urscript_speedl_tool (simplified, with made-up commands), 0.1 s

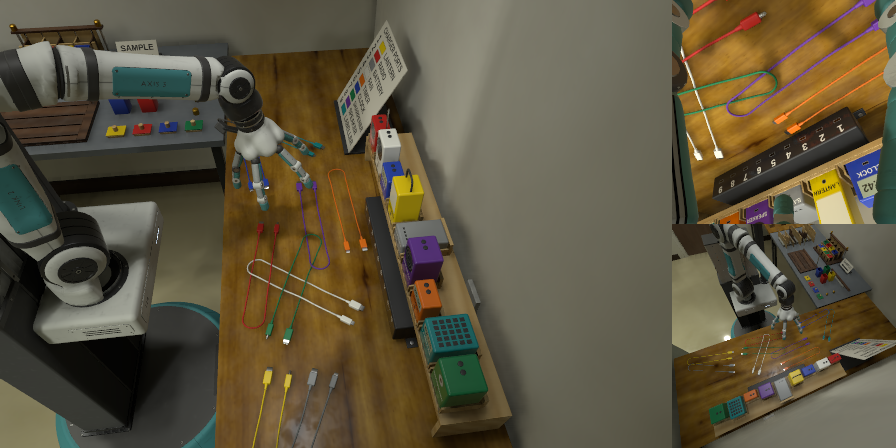R -131 717 720, 22 97 2, 97 -22 12, 158, tips 0 -90 147, 86 -28 147, 53 73 147, -53 73 147, -86 -28 146. Base. Camera 906, 1 78 63, 100 -1 0

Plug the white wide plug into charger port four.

speedl(in_tool([-0.008, -0.001, -0.002, 0.00, 0.00, 0.00]), a=5)
rq_move(0)
set_thumb([0.000, 0.000, 0.000])
set_index([0.000, 0.000, 0.000])
set_middle([0.000, 0.000, 0.000])
set_ring([0.000, 0.000, 0.000])
set_little([0.000, 0.000, 0.000])
set_base([-0.022, -0.147, 0.00])
